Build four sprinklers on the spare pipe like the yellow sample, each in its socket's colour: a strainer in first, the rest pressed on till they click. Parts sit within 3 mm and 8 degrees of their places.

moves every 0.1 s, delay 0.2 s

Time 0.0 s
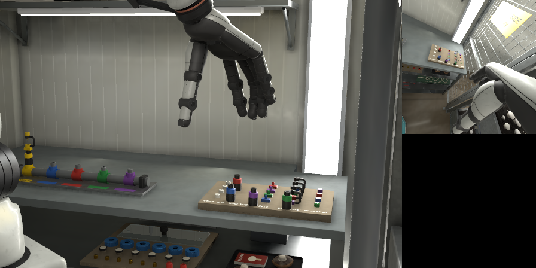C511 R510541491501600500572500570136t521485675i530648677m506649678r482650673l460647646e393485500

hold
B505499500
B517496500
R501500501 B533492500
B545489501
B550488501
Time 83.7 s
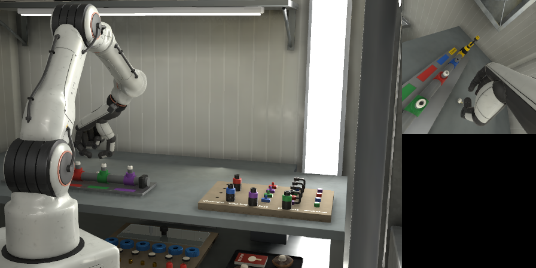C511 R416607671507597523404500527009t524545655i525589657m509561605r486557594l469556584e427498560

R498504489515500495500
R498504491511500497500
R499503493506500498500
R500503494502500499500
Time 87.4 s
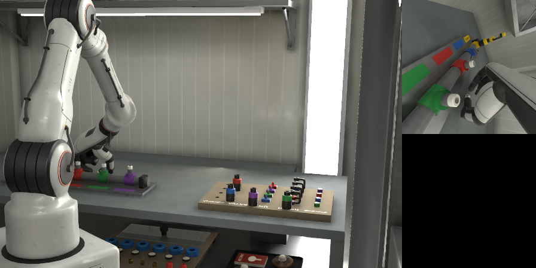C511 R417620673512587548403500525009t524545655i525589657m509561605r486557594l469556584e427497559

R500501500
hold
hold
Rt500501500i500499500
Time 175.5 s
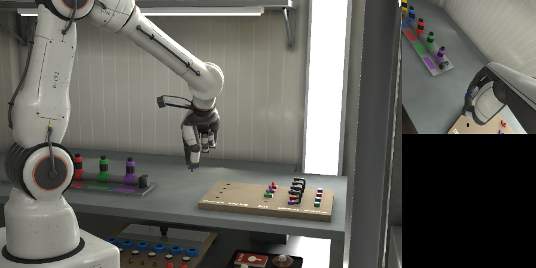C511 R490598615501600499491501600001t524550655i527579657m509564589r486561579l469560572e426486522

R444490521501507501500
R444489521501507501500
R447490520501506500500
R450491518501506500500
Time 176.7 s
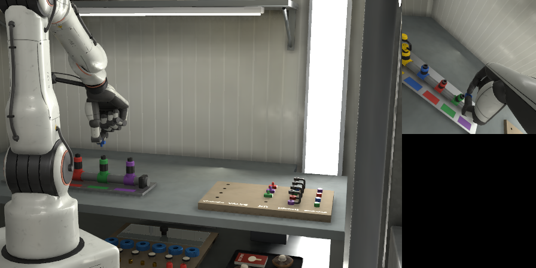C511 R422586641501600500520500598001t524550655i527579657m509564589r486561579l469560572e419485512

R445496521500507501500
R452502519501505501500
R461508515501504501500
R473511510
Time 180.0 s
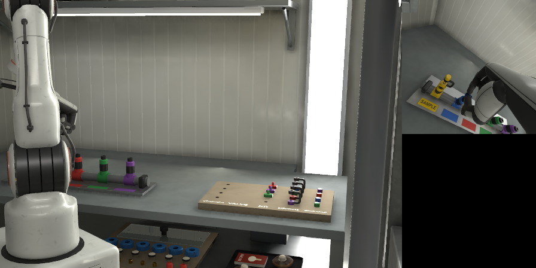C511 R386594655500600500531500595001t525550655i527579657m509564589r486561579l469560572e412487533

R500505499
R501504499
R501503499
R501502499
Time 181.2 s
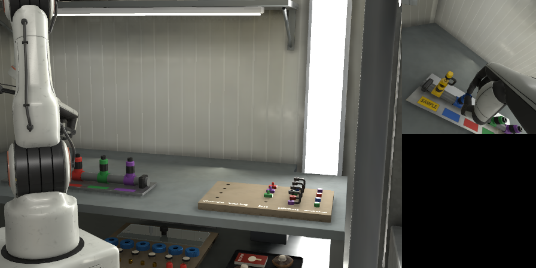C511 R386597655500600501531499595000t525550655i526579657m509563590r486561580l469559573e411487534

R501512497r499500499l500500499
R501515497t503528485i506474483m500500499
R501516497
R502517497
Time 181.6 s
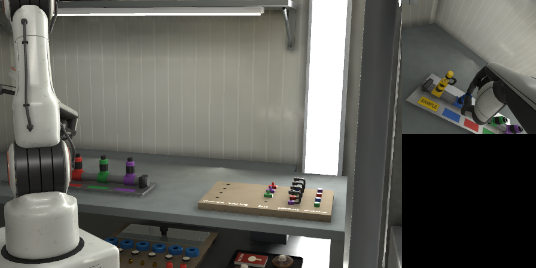C511 R386597655500600501531499595001t525550654i526580657m509564589r485561580l469559573e411487534

R502516497
R501512497
R501506498
R501499498
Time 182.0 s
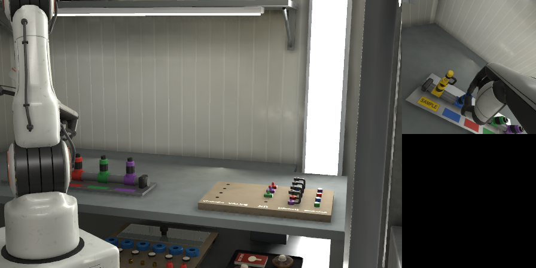C511 R386599655500600501531499595001t525549655i526579656m509564589r485561580l468559572e411488534

R501496499
R500496499500499500500
hold
hold
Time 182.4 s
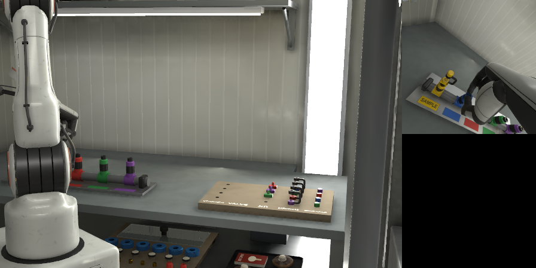C511 R386598655500600500531500595000t525550655i526579657m509564589r485561580l468559572e411488534

Rt502521488i504480487
R501498499t500508496i501493496
Rt500499500i499500500
Rt500498500i499501500
Rt500498500i500502500
Rt500497500i500503500
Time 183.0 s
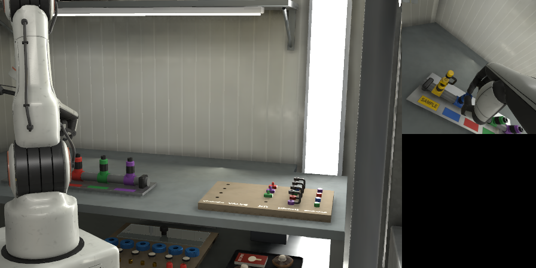C511 R386597655500600500531500595001t525549656i526580658m509564589r485561580l468559572e412487534

Rt500495500i499507500m500499502r500499502l500499502
Rt499497499i499506499m500499508r500498506
R500497499t499499499m500497510r500499505l501498507
R500493499t499501499m500499510r500498509l501499505
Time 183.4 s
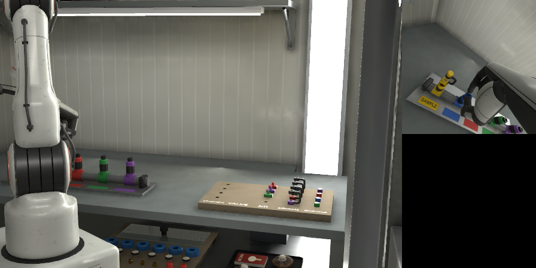C511 R386597655500600500531500595008t525545655i525586657m509563591r485560581l468558574e412487534

R500489500m500500503
R502487499t500498500i500502500m500500503r500499506l502498504
R508485497t500497500i500503500m500500503l502498504
R517484494500498500500r500500502l501499504
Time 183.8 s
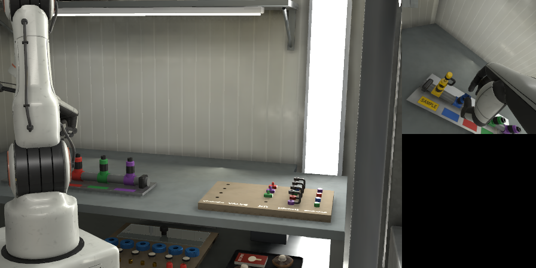C511 R386594655500600500531500595008t524545654i525588657m509561601r486557591l469557579e412487532

R531488489500496500500m500501503
R545493485500495500500
R555498482500494500500
R558502481500493500500
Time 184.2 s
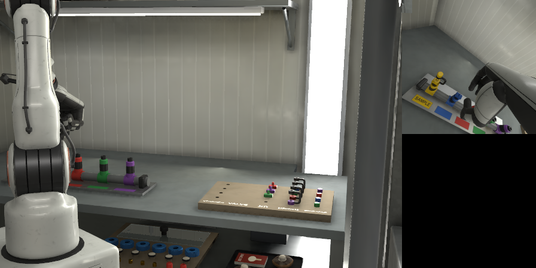C511 R396589651500600500527500596013t524542654i525591657m509561605r486557594l470555584e416486523

R557504481500494500500
R553504482500494500500
R550503483499494500500
R548503484499495499500
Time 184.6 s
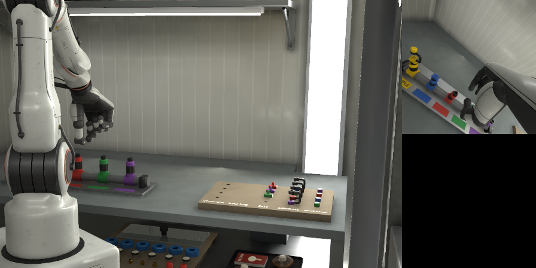C511 R421590644499600501517499598013t524542654i525591657m509562605r486557594l470555584e418485514

R547503484500495499500
R547504483500494499500
R549504483500494499500
R552504483500494499500
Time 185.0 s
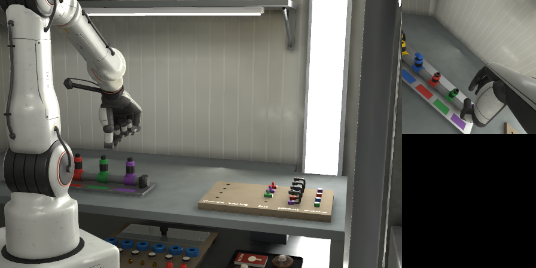C511 R442591637499600501509500600013t524542654i525591657m509562605r486557594l470555584e418485513

R557504482499493499500
R560505481499493499500
R561505480500493499500
R561505479500493499500
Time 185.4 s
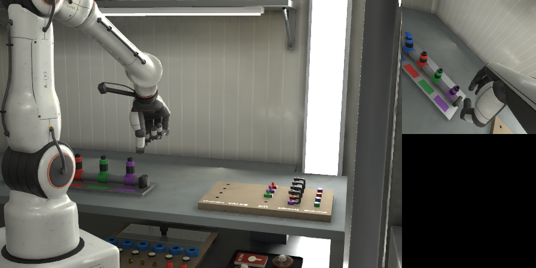C511 R466593629499600500499500600013t524542654i525591657m509562605r486557594l470555584e422485519

R561505480499493499500
R561505480499493499500
R561505480499493499500
R561505480499493500500
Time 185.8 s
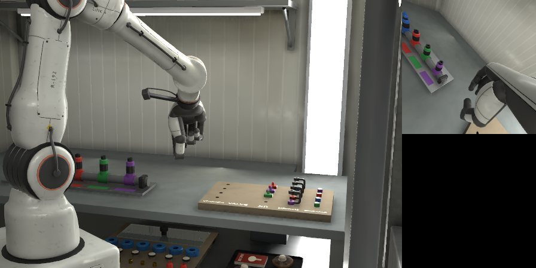C511 R493596621500600501488499599013t524542654i525591657m509562605r486557594l470555584e434487528

R560505480499493500500
R560505480499493499500
R560505480500493499500
R556506481500494499500
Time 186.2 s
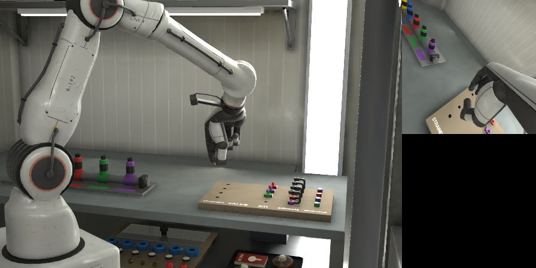C511 R520598612499600500477499597013t524542654i525591657m509562605r486557594l470555584e454495534

R549507483499495499500
R538506487499497499500
R527505492500498499500
R515503495
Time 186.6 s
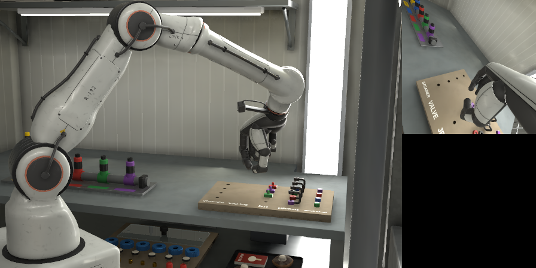C511 R544601604499600500468499595013t524542654i525591657m509562605r486557594l470555584e471506536

R505501498
hold
hold
hold
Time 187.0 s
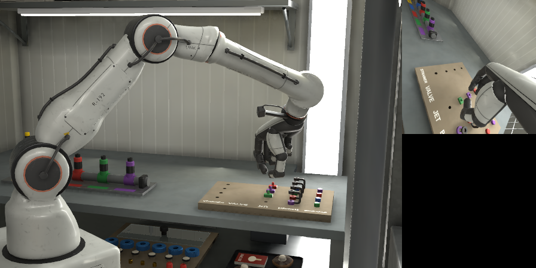C511 R550602602499600501467499594013t524542654i525591657m509562605r486557594l470555584e474508537

hold
R498499500
R497499500
hold
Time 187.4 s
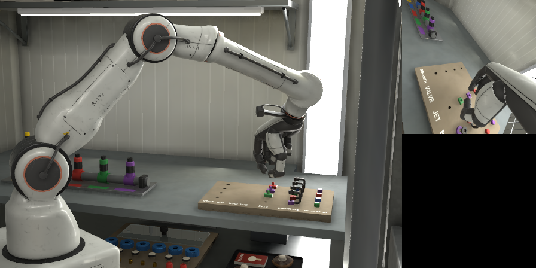C511 R550602603500600500467500594013t524542654i525591657m509562605r486557594l470555584e474508537

R499499500
hold
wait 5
R500509499
R501520499
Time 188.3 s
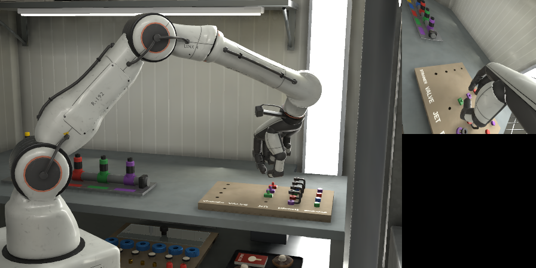C511 R550602603500600500467500594013t524542654i525591657m509562605r486557594l470555584e474508537

R501526500
R501524500
R500521499
R499515499
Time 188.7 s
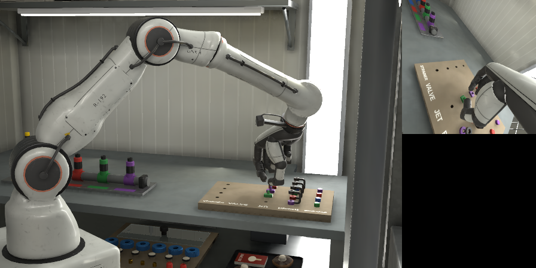C511 R550611603499600500467500595013t524542654i525591657m509562605r486557594l470555584e477511538

R499508499
hold
hold
Rt500504500i500497500
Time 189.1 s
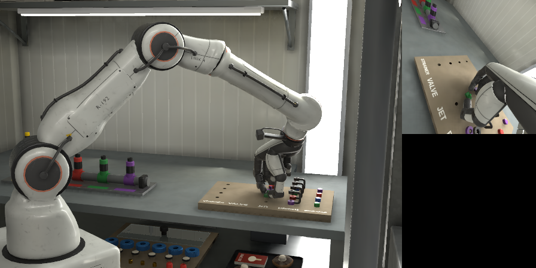C511 R550617603500600500467500594013t524542654i525591657m509562605r486557594l470555584e478512538

Rt500506500i500495500
R499499500i500495500
Ri501495500
Ri501495500
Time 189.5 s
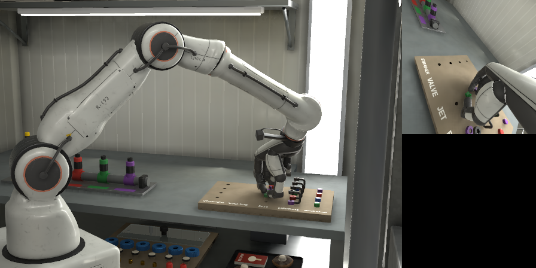C511 R550617603500600500467500595006t524547654i525587657m509562605r486557594l470555584e478512538

Rt500502500i501495500
Rt500503500i500495499
Rt500503500i500495500
Rt500504500i500495500
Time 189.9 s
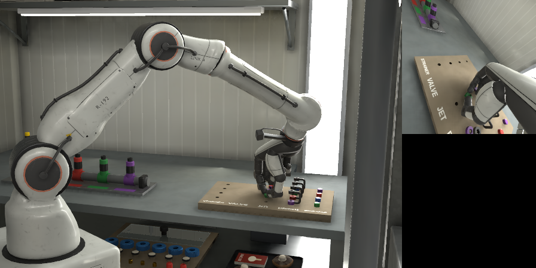C511 R550617603500600500467500594001t524549654i526581657m509562605r486557594l470555584e478512538

Rt500501499i500498499
Rt501505497i501496496m500500496r500501497l500501498
Rt501508496i501493495m500499495r500500496l501501496
Rm500500495r500500496
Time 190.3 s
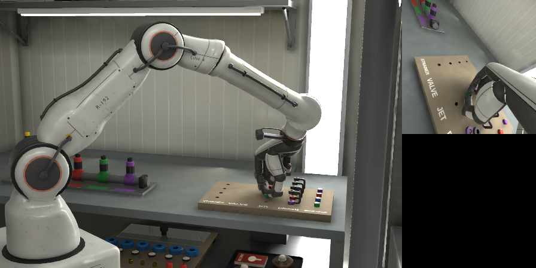C511 R550617603500600500467500594000t524550655i526580657m509562604r486557593l470555583e478512538

Rt501509496i501491496m500500495r500500496l501501496
Rm500500496r500500496l501501497
Rm500500496r500501496l501501497
Rm500500496r500501496l500501497
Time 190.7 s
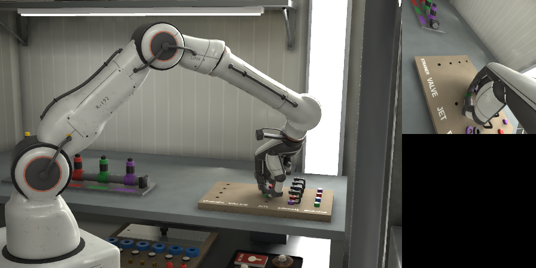C511 R550617603500600500467500594000t524550655i526580657m509562597r486557587l470557578e478512538

Rm500500496r500501496l500501497
Rm500500496r500501496l500501497
hold
R500500499m500501497r500501497l500501498
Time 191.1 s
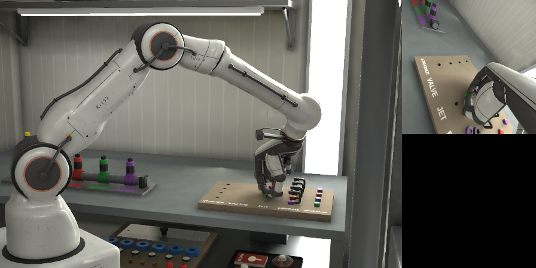C511 R550617603500600500467500594000t524550655i526580657m510562592r486558582l470558574e478512538

hold
Ri502491496m500502499r499502498
hold
hold
R499497499
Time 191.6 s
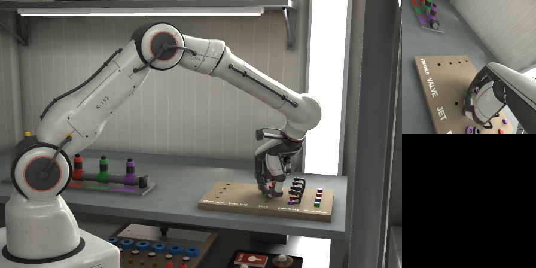C511 R550617603500600500467500594000t524550655i526580657m510564589r486560580l469559572e478512538

R499495499
R500492499
R499489499
R493484501
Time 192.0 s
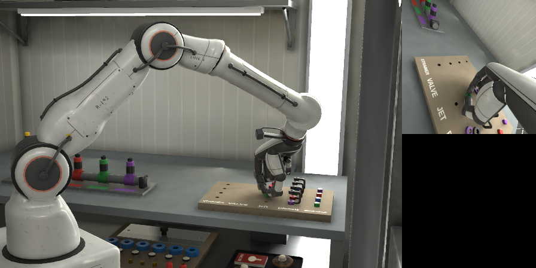C511 R550616603500600500467500594001t524550655i526580657m510564589r485560579l469559572e477512538

R485481505500502500500
R470480510500505500500
R457480513499507500500
R446482517500508500500
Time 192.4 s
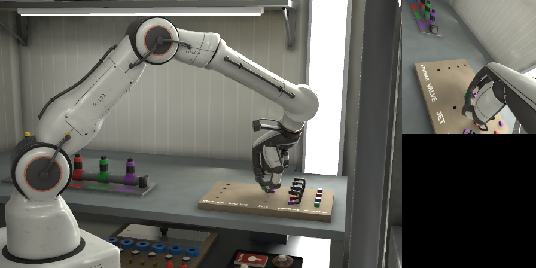C511 R546609604500600500470500595000t524550655i526579657m510564589r485560579l469559572e470505537

R441486519500509500500
R439488519500510500500
R439488519500510500500
R440488519500509501500
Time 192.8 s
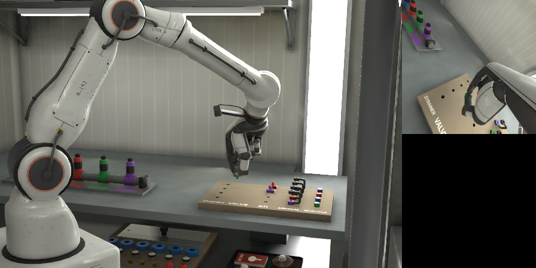C511 R522602612500600500483500599000t524550655i526579657m510564589r485560579l469559572e449492533

R439487519501509501500
R440487518501509500500
R440488518500509500500
R441489518500509501500
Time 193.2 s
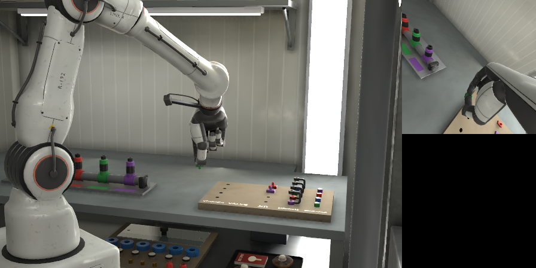C511 R495597621500600500498500600000t524550655i526579657m510564589r485560579l469559572e429486525

R442488518501510501500
R448489516501509501500
R453490515501507501500
R456491514501507501500
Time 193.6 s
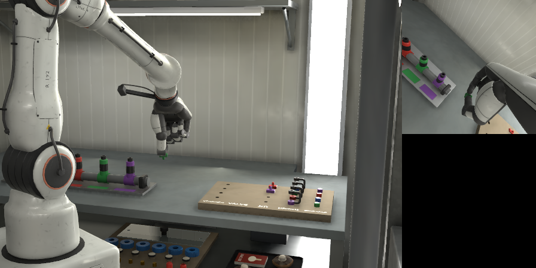C511 R469593629501600500513500599000t524550655i526579657m510564589r485560579l469559572e419485515

R457492514500507501500
R457492514500507501500t502510495
R457494514500507501500
R456496513501507501500
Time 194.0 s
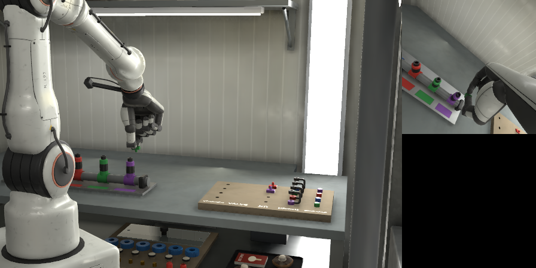C511 R450589636501600500523500597000t524550655i526579657m510564589r485560579l469559572e417485511

R460499512501506501500
R471502509500504501500
R483503506500502501500
hold
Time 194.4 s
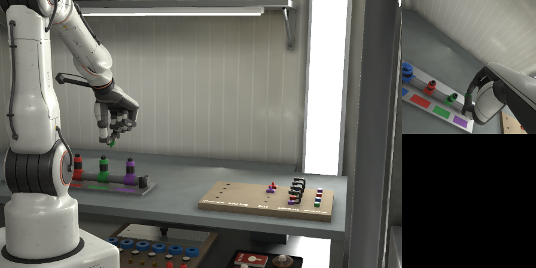C511 R431588641501600500532500595000t524550655i526579657m510564589r485560579l469559572e418485513

R499499499
hold
hold
hold
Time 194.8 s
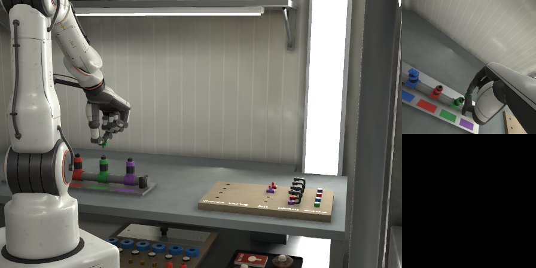C511 R428589643500600500533500594000t524550655i526579657m510564589r485560579l469559572e418485514

hold
R502500499
hold
hold
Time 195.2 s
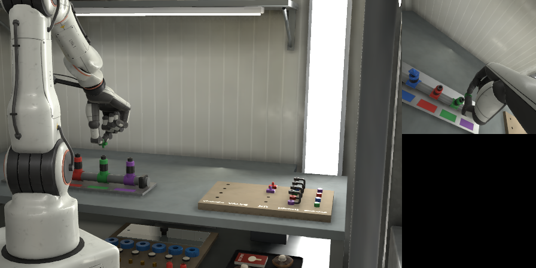C511 R429589643500600500533500594000t524550655i526579657m510564589r485560579l469559572e418485514

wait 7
R500501499
R500503499
R499503499t503510496
R499503499
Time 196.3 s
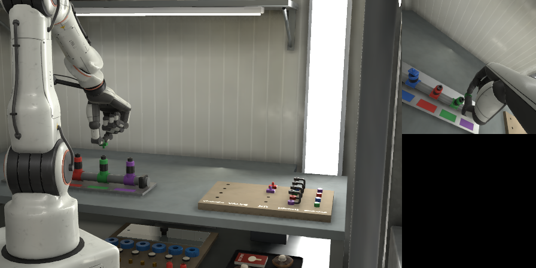C511 R429590643500600500533500594000t524550655i526579657m510564589r485560579l469559572e418485514

R499503499
R500503499
R500503499
R501504499
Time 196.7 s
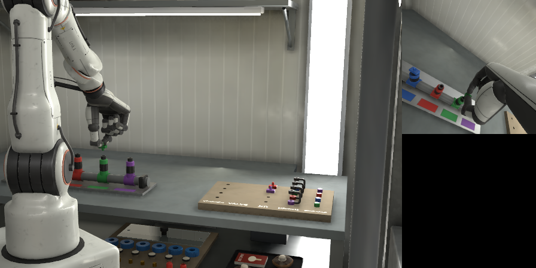C511 R428591643500600500533500594000t525550655i526579657m510564589r485560579l469559572e418485515

R501505499
R501505499
R500504499
R500504499
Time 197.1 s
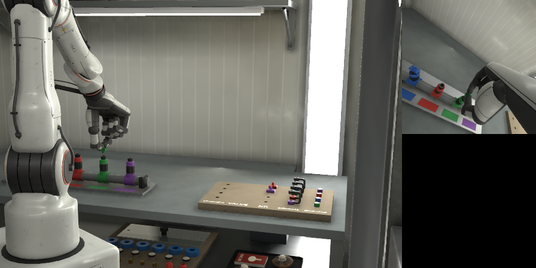C511 R428594643500600500533500594000t525550655i526579657m510564589r485560579l469559572e419485516

R500504499
R501504499
R501503499
R501503499
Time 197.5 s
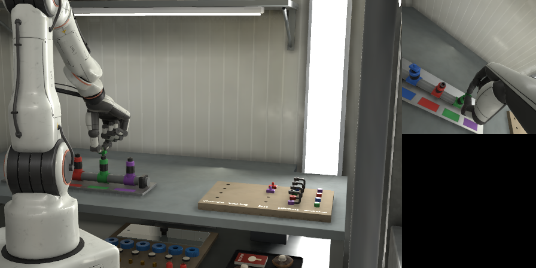C511 R428595643500600500533500594000t525550655i526579657m510564589r485560579l469559572e419485517

R501502499
R501501499
hold
hold
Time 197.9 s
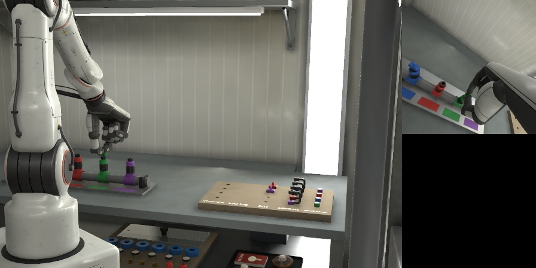C511 R428597643500600500533500594000t525550655i526579657m510564589r485560579l469559572e419485518

R501502499
R501503499t502516492i502486492m500500501r500500501l501500501
R501505498t503525486i504477485
R501508498t504528484i505475483
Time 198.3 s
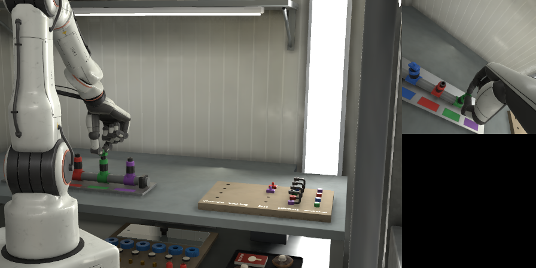C511 R428597643500600500533500594000t525550655i526580657m510564590r485560580l469559572e419485518

R501510497r500501499
R501512497m500500499l500500499
R501514497t503527485
R500516497
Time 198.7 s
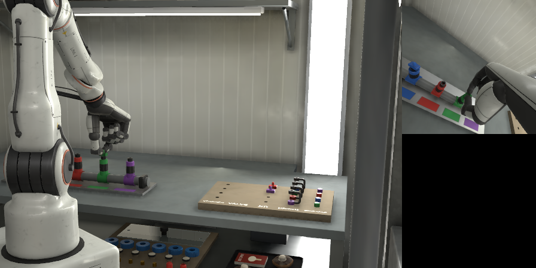C511 R428597643500600501533499594000t525550654i527580657m510564590r486561580l469559573e419485518

R500516497
hold
R500511497
R500507498
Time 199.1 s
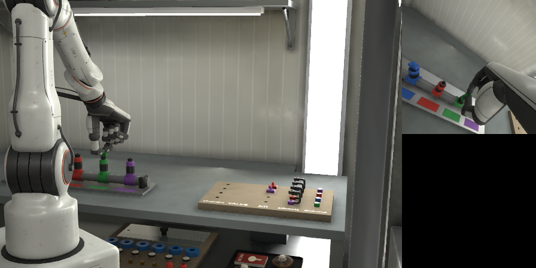C511 R428597643500600501533499594001t525550653i527580656m510564589r486561580l469559572e419485518

R500503498
R500500499
R500499499
hold
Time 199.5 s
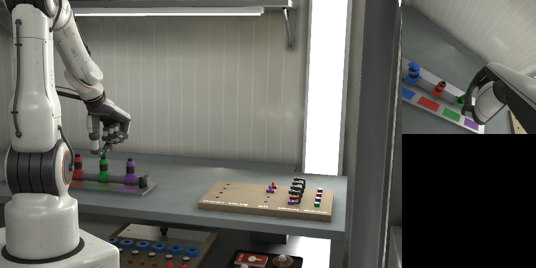C511 R428597643500600500533500594000t525550654i527580657m510564589r486561580l469559572e419485518

hold
Rt501514493i502486492
Rt500500499i500499500
Rt500499500i500501500
Rt500498500i500502500
Rt500497500i500503500
Rt500497500i500503500
Rt500496500i499506500m500499506r500497504l501498504
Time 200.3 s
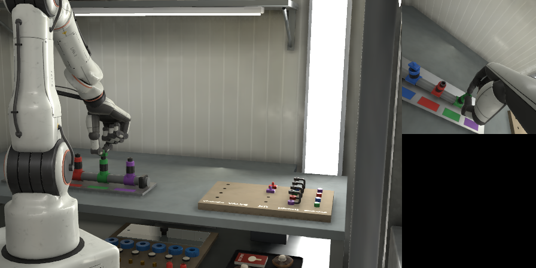C511 R428597643500600500533500594002t525549655i526581657m510564589r486561580l469559572e419485518

Rt500498500m500499508r500495505l500498504
Rm499500508r500498508l501497508
R501499499i500501499m499500508r500499505l500499505
R501497499t500501500m500499507r500499504l501500504
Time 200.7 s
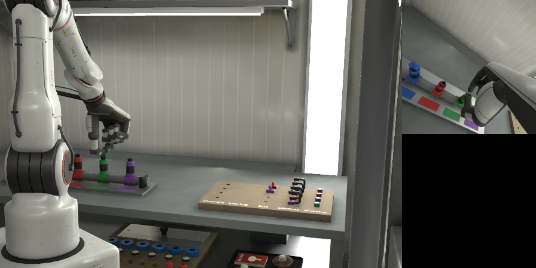C511 R428597642500600500533500594008t525545655i525587657m509563596r486557584l469557576e419485518

R501495499m500499505r500500503l501500502
R500491499r500500503l501500502
R500488499m500500502r500500503l500500503
R504485499t500496500i499503500r500500503
